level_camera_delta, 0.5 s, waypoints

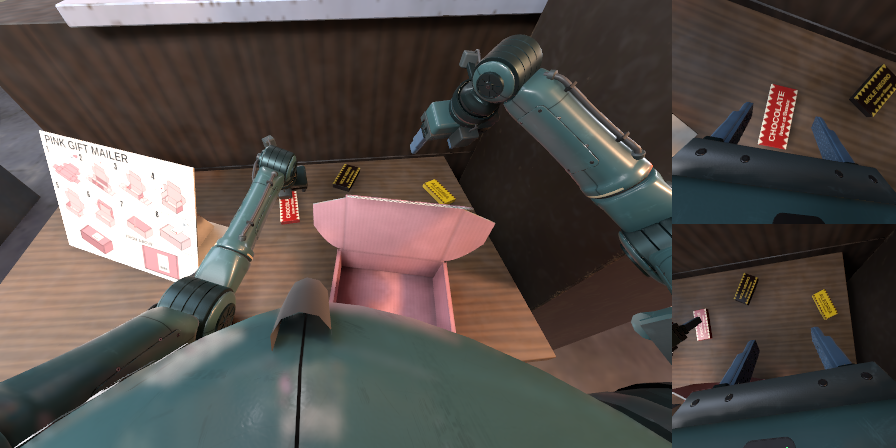R 205 326 469, -7 87 48, 98 -2 19, 74. L -138 516 530, -10 85 52, 98 1 18, 83. Base. Head -5 52. Camera 1385, 0 78 62, 100 0 0

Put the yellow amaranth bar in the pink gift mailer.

R547509541539500500500 L495563507500501500500
